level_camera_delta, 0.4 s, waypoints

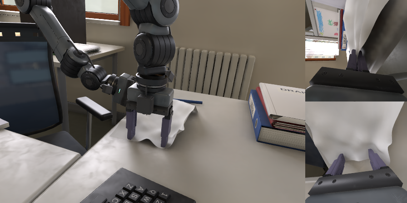R 8 277 482, 0 100 0, 96 0 -30, 73. L 17 272 711, 95 26 -18, -25 97 5, 6. Base. Camera 291, 3 36 93, 100 -7 0

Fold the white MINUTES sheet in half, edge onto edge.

R498502498499501500514 L499500501500500500494 B500500500
